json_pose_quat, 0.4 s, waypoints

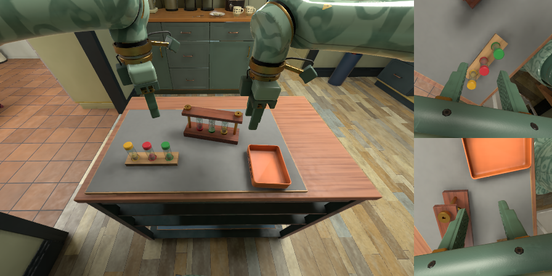R 532 -89 961, -1 0 -100, -100 -6 1, 46. L 524 175 989, -1 0 -100, -87 -49 1, 45. Camera 207 6 1234, 66 5 -75, 8 -100 0
{"right": {"position": [0.532, -0.089, 0.961], "rotation": [0.003, 0.728, -0.686, -0.003], "gripper": 0.046}, "left": {"position": [0.524, 0.175, 0.989], "rotation": [0.002, 0.863, -0.505, -0.003], "gripper": 0.045}}

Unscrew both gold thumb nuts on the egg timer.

{"right": {"position": [0.585, -0.071, 0.957], "rotation": [0.004, 0.358, -0.934, -0.002]}, "left": {"position": [0.601, 0.128, 0.970], "rotation": [0.000, 0.659, -0.752, 0.004]}}
